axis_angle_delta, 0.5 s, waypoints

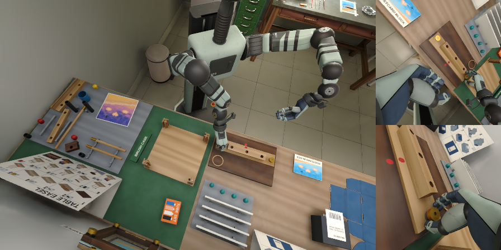R 464 -112 45, -1 0 -100, 99 -15 -1, 33, tips 13 17 105, 20 62 106, 5 62 105, -8 34 55. L 474 141 244, -32 -91 -27, -39 -14 91, 20, tips 12 -23 105, 18 -55 105, 3 -55 105, -10 -56 102. Base. Camera 687 -414 962, -38 17 -91, 34 94 3

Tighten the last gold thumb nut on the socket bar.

right position: 0.1 0.1 0.1; rotation: 0.00 -0.01 1.00 42.7; gripper: 1.8; thumb: 0.0 0.6 0.0; index: 0.0 -0.9 0.0; middle: 0.0 -0.8 0.0; ring: 0.0 0.0 0.0
left position: 0.0 0.0 0.0; gripper: 1.9; thumb: 0.0 0.0 0.0; index: 0.0 0.0 0.0; middle: 0.0 0.1 0.0; ring: 0.0 0.0 0.0
base: 0.0 0.0 0.0
